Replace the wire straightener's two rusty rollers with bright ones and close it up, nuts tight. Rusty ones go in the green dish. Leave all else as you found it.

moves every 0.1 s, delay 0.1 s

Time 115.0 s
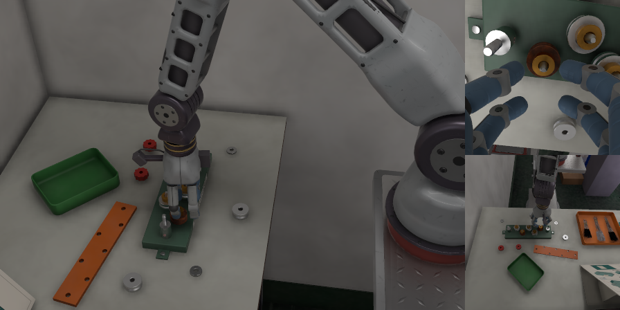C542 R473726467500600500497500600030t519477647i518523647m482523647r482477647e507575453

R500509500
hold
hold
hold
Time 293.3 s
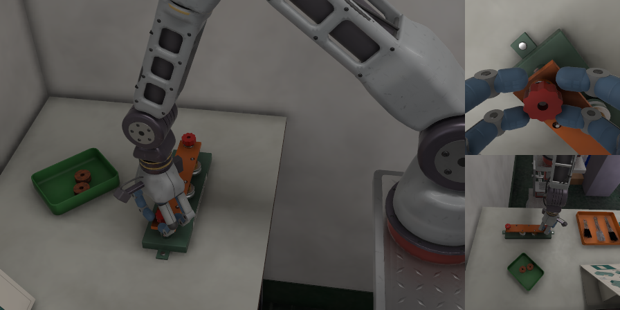C542 R463726457500600500417500556021t519482630i518519630m482518630r482481630e502578446

R500500500500437500500
R500500500499437500500
R500500500499438500500
R500500500500438500500
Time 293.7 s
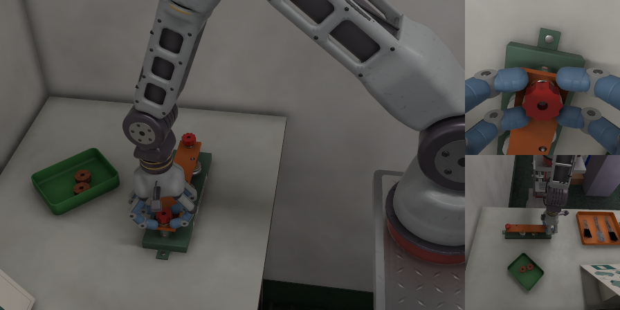C542 R463726457500600500404500471021t519482630i518519630m482518630r482481630e502578446

R500500500500438501500
R500500500500437500500
R500500500500438500500
R500500500500438500500
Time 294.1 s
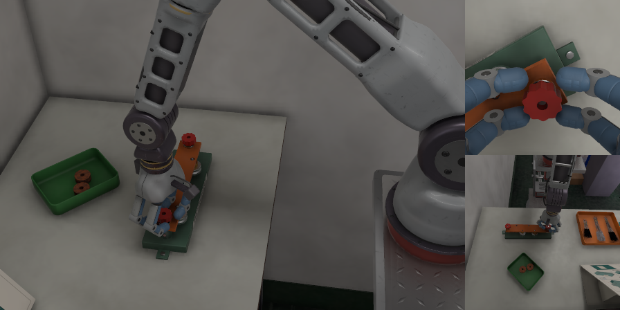C542 R463726457500600500463500407021t519482630i518519630m482518630r482481630e502578446

R500500500499438500500
R500500500499437500500
R500500500500437500500
R500500500500438501500
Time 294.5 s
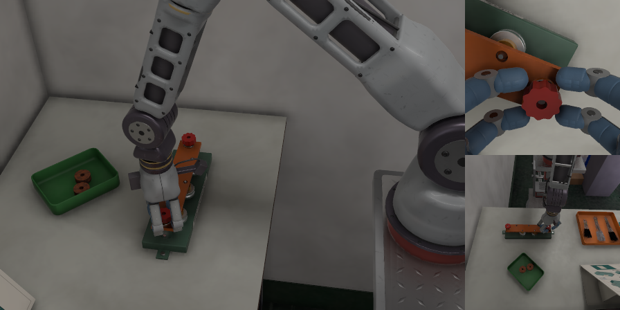C542 R463726457500600500549500413021t519482630i518519630m482518630r482481630e502578446

R500500500500442501500
R500500500500462500500
R500500500
hold
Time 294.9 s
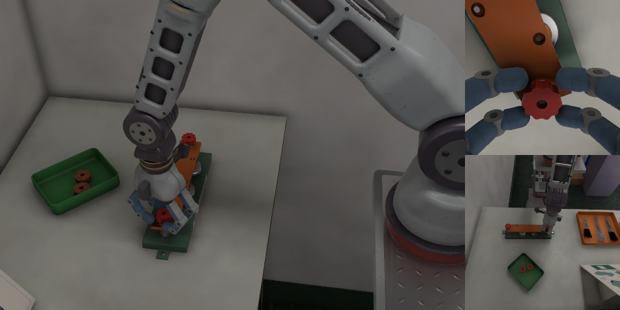C542 R463726457500600500588500452021t519482630i518519630m482518630r482481630e502578446

hold
Rt500503500i500497500m500497500r500503500
R500500500499502500500t500504500i500495500m500495500r500504500
R500500500499503500500t500504500m500495500r500504500
R500500500500503500500t500503500i500495500m500495500r500504500
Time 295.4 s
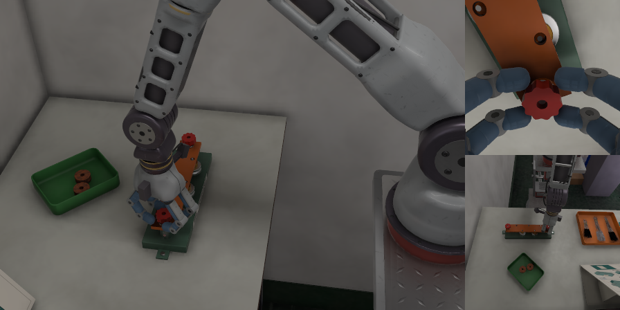C542 R463726457500600499587500450015t519485630i518516630m482515631r482483630e502578447

Rt500503500i500495500m500495500r500504500
R500500500500506500500t500498500i500500501m500495500r500504501
R500500500500525500500i500501500m500499500r500504501
R500500500500546500500r500505500
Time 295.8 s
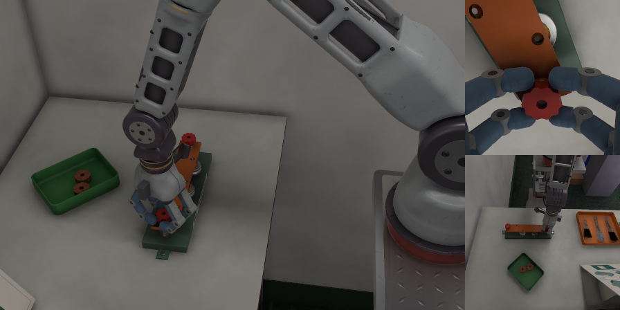C542 R463726457500600500584500446011t519486631i518513631m482512631r482487630e502578446

R500500500500557500500t500502500i500497499m500497499r500501499
R501500501500560499500t500505498i500493497m500493497r500504497
R501500500500560499500t500507497i500489495m500490495r500507495
R501500500501560499500t500507496i500489494m500490494r500509494
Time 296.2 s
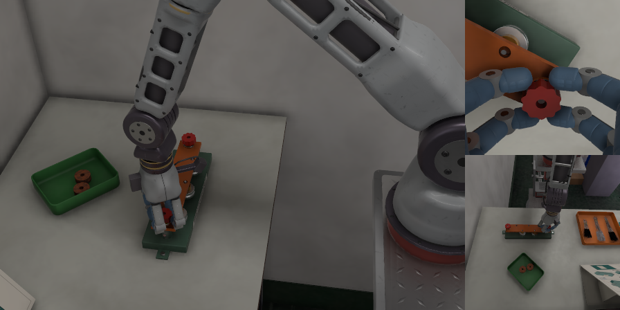C542 R463726457500600500516500401010t519486630i518512631m482510631r482490630e502578446

R501500500501560500500
R501500500500560500500t500507497i500490495m500490495r500509495
R502499500500560500500i500490495
R502499500500560500500m500490495r500509495
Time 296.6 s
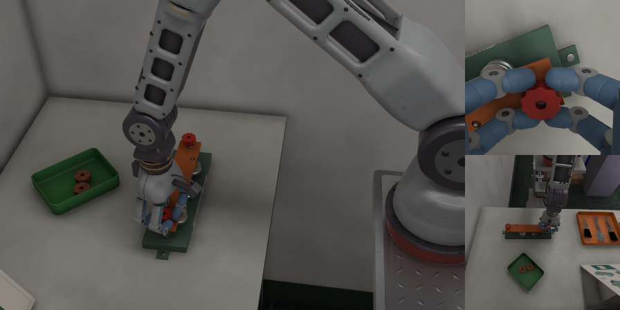C542 R463726457500600500445500417007t519487630i518510630m482508630r482491629e502578446

R502500500500560500500
R502500499500558499500
R502499499500548499500
R501499499500537500500
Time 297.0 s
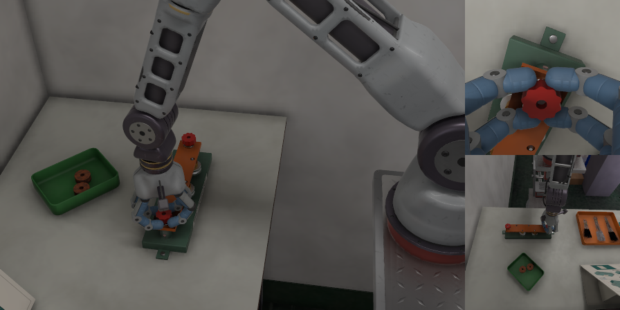C542 R463726458500600500400500495007t519488630i518510630m482507630r482491630e502578447

R501500499501531500500
R501500498501530500500
R501499498500530500500
R501499498500530500500
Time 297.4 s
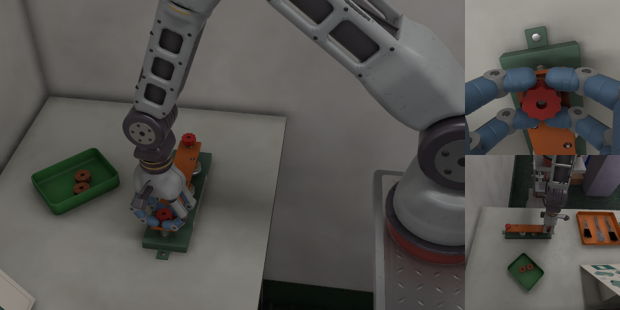C542 R463726458500600500406500534006t519488630i518511630m482507630r482491630e502578446

R501499498500530499500
R500499498500530499500
R500499498501530500500t500507496i500488494m500490494r500509495
R500499499501530500500
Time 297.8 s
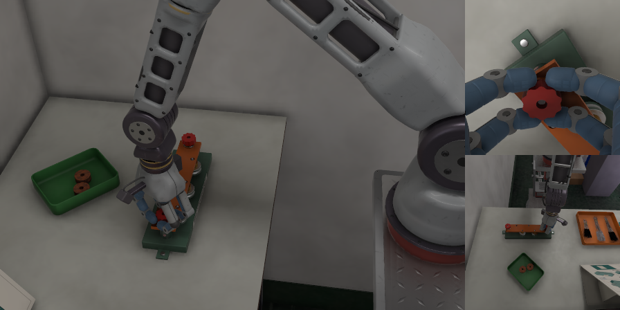C542 R463726458500600500433501574006t519488630i518511630m482507630r482491630e502578447

R500499498500530500500
R500499498500530500500
R500499499501530499500
R500499499501530499500
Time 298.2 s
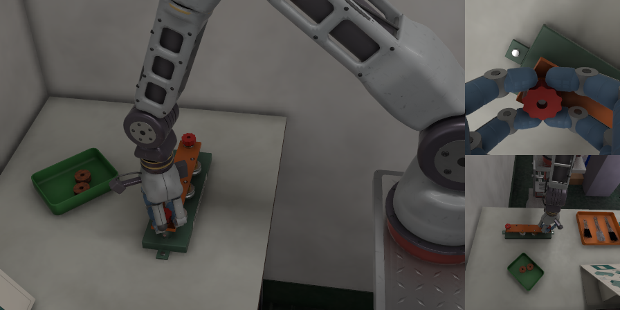C542 R463726458500600500470500595006t519489630i518511630m482508630r482492630e502578447

R499499499500530500500
R499499499500530500500
R499499499500530500500
R500499499500528500500
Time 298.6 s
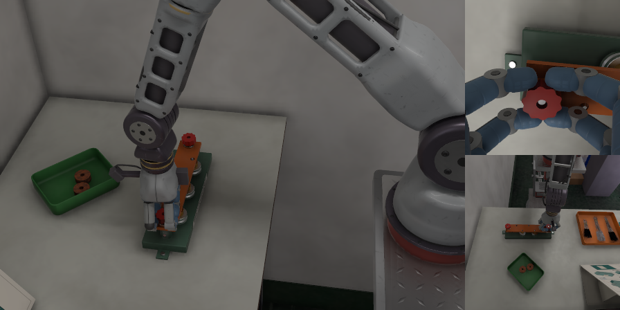C542 R463726458500600500513500599005t519489630i518510630m482508630r482492630e502578447

R500499499500522500500
R500499499500515499500
R500500500500498500500
hold
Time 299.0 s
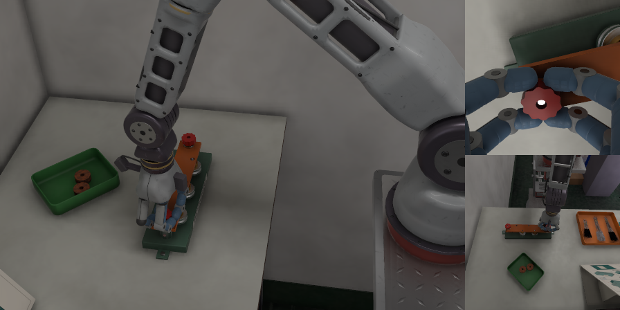C542 R463727458500600499538500592004t519489630i518509630m482507630r482492630e502578447

hold
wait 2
R500500500500501500500t499505498i500491496m500491496r500508496
R500500500501504500500t499506497i500490495m500490495r500509495
R500500499501514499500i500489494m500489494r500510494
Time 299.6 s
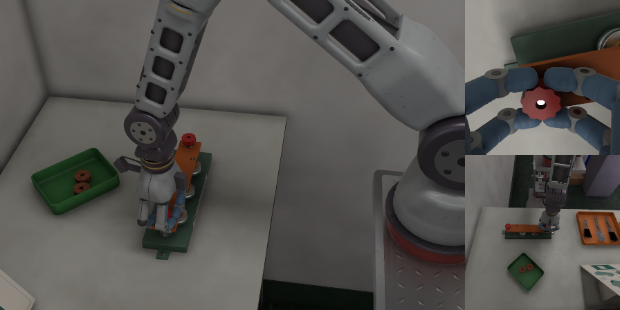C542 R463727458500600500533500594004t519489630i518509630m482507630r482492630e502578447

R500500499500523499500t500508495i500488493m500488493r500511493
R500500500500529500500t500509495i500487492m500486492r500512493
R500500500500531500500t500510494i500485491m500485491r500513492
R500500500500532500500m500484490r500514491
